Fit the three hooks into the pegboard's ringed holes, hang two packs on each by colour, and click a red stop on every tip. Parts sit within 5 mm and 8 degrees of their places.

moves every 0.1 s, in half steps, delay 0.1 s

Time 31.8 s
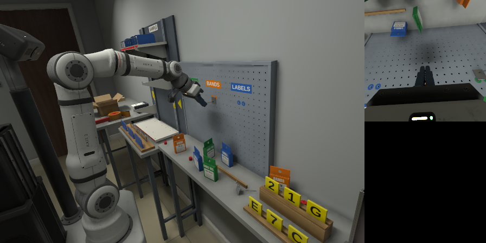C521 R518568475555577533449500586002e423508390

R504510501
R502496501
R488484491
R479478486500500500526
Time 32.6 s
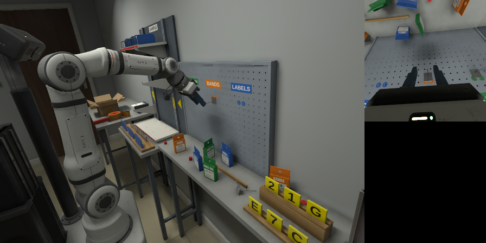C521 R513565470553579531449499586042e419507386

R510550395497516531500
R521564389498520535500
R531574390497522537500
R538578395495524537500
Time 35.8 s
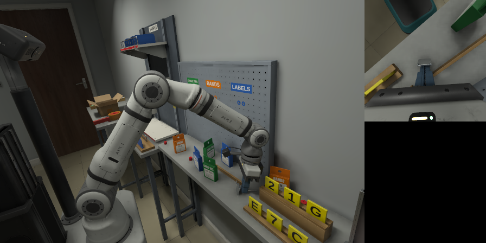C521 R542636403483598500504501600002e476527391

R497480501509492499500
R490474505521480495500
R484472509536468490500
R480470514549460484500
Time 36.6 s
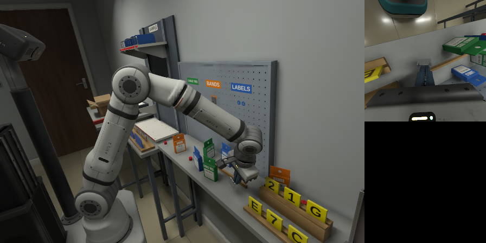C521 R537626408491590542458459581002e466521383

R475486521548454460500
R474490518548456456500
R474494518546460451500
R472498518542462447500
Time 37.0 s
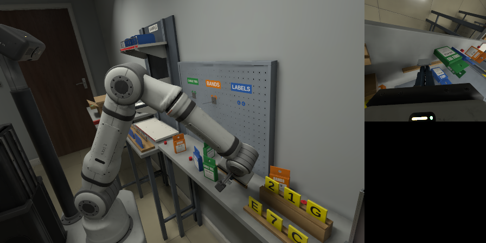C521 R530624412498570572420456540002e464520377

R470502517539466444500
R472508513537470445500
R474512512532476448500
R480512508523484459500
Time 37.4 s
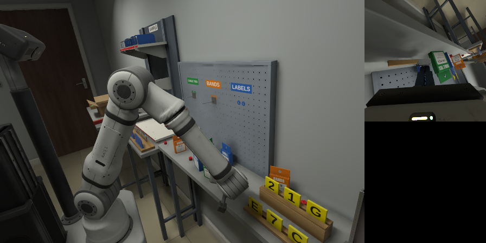C521 R525625415503550587403481514002e467522374

R485512505515490471500
R490512503509494480500
R495512502506496489500
R497510501502498494500
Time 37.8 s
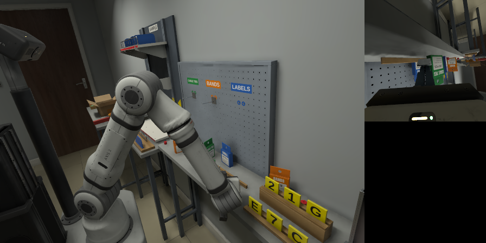C521 R522627416506539592400499506002e471525371

R498510499501498498518
hold
hold
hold
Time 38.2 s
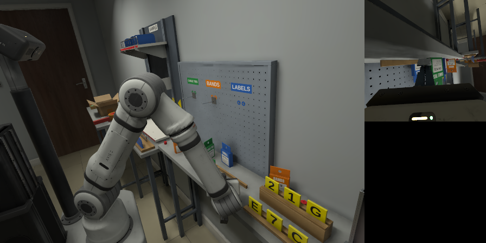C521 R522629416505538592400500505002e474526371

hold
hold
hold
hold
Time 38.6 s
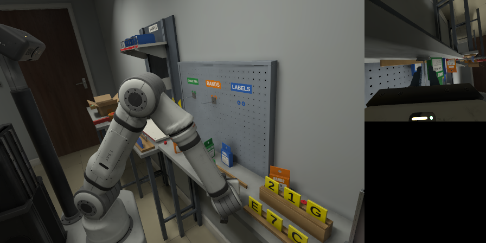C521 R522629416505538592400500505020e473526371

R500498500500500500520
R499484497
R500468494
R498444487
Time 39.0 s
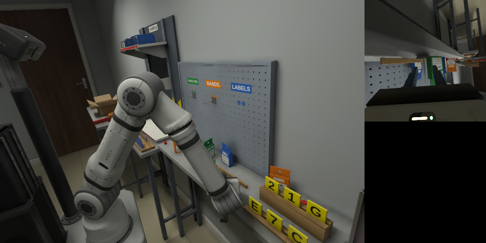C521 R522627416505538592400500505040e472526371

R500430481
R499438485497504508500
R503458492494508517500
R505472498485516535500
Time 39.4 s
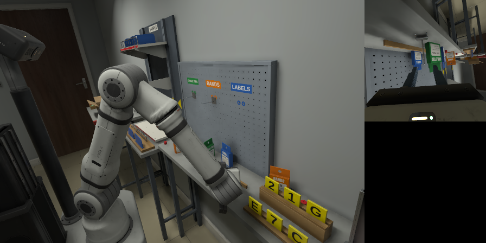C521 R522614413506541591400495508040e461519372

R506476500476524553500
R506480500470534566500
R506486500468542569500
R504492499471550568500
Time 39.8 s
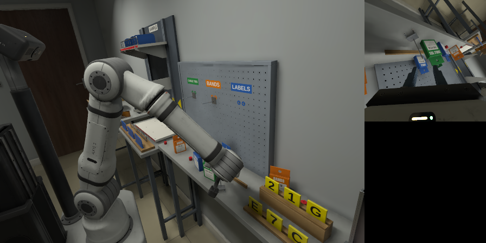C521 R523610413504558581412463530040e454515376

R504494499472554566500
R503496499472560564500
R501500498471564562500
R499502497473566558500
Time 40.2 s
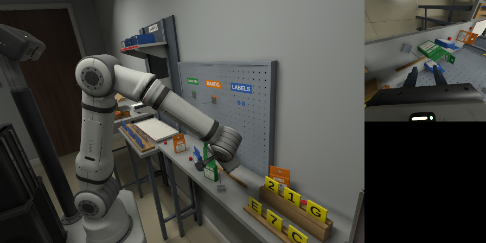C521 R524609412502577564464441573040e446512380

R499502497474570554500
R498504499473574550500
R496506499475576546500
R496506499476578542500
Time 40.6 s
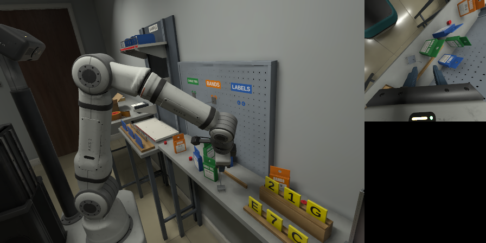C521 R524609412501587549520452586040e444511383

R496506499476580538500
R496506501477582534500
R496508501478584530500
R495510502477584528500
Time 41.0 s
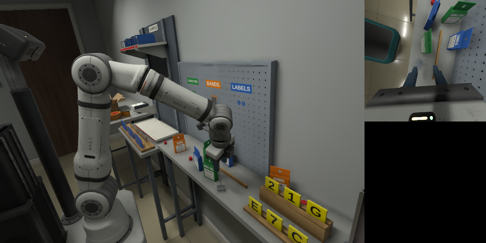C521 R523611412501595531580481557040e442511385

R494510504477584523500
R496512505481576518500
R497512503483566513500
R499514504488546509500
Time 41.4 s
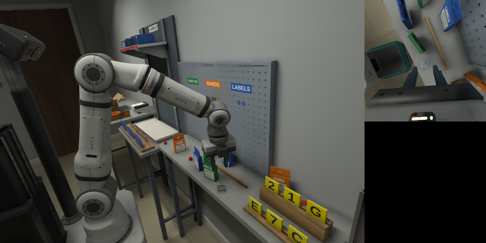C521 R522613413500598518599498513040e442511387

R499514504492528504500
R499508502497514501500
hold
hold
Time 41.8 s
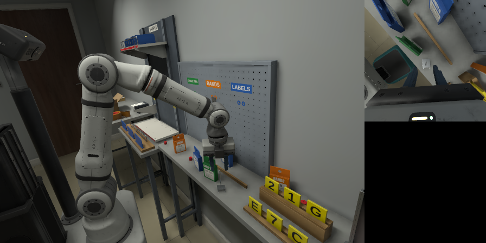C521 R522615413500599513600501495040e443511389

hold
R501514503500502500476
R502530505500504500500
R504534508498504499500
R502528507498504499500
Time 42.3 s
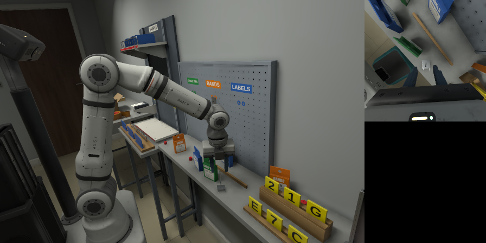C521 R522618414500599513600500493040e445512389

R501520504
R501514503500502500479
hold
hold
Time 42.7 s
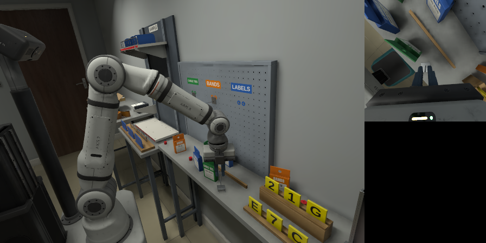C521 R523623415501599512600500491007e448513390

hold
R500498500
R500486500
R502472501501496498500
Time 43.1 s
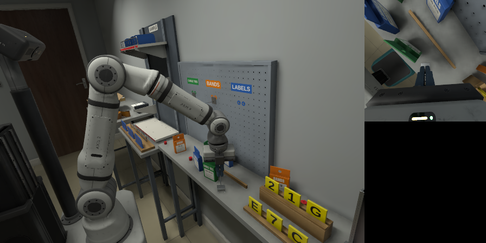C521 R523623415501599512600500491002e448513390

R506452502499478496500
R511436504498458493500
R517420511497434490500
R522410515496416488500
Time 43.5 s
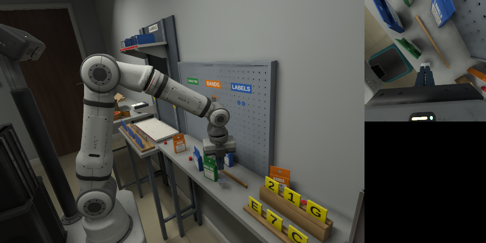C521 R524612416502599512599496512002e442511389

R520406520496406488500
R519408524494404487500
R518410528495404485500
R516412531495404485500
